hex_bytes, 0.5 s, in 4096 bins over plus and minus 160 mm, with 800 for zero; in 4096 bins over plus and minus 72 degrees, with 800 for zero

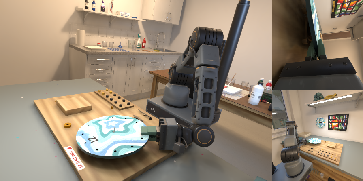R 68 324 495, -99 10 1, -10 -99 1, 8. Base. Camera 393, 4 33 94, 99 -12 0

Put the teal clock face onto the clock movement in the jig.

8047D97FF82E7FF7F7FFF800800800
